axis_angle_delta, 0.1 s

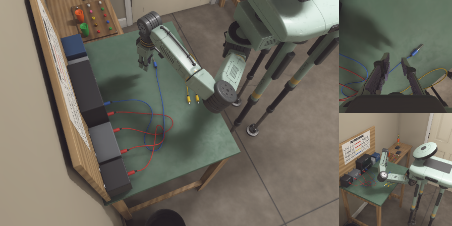R 630 -75 103, 5 -5 -100, -82 -57 -2, 30. Base. Camera 858 616 1105, -21 -39 -90, -93 37 6

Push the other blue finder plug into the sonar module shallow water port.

position: -3.6 -2.0 -1.5; rotation: 0.07 0.11 -0.99 13.6
